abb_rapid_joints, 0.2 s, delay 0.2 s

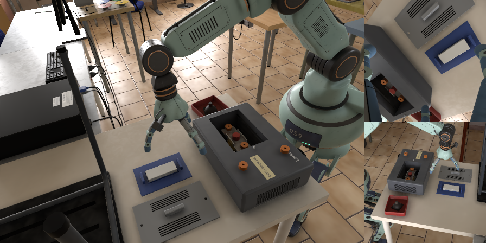R joints 21 29 73 15 73 63, 528 -155 162, -1 18 -98, 3 -98 -18, 142, tips 0 -95 139, 82 47 139, -82 47 139. Torso joints 138. Base. Camera 825 254 664, -46 -60 -65, -74 67 -9
MoveAbsJ [21.1,28.6,72.8,14.5,72.6,62.6], vmax, fine, tool0;
g_MoveTo 142.1;
Set_thumb [0.0,-94.7,138.6];
Set_index [81.9,47.5,138.7];
Set_middle [-81.9,47.3,138.8];
Set_torso [137.5];
Set_base [0.0,0.0,0.0];

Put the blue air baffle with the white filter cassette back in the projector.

MoveAbsJ [20.9,36.2,60.2,15.7,74.1,81.5], vmax, fine, tool0;
Set_thumb [0.0,-94.6,138.7];
Set_index [81.8,47.7,138.9];
Set_middle [-81.9,47.1,138.6];
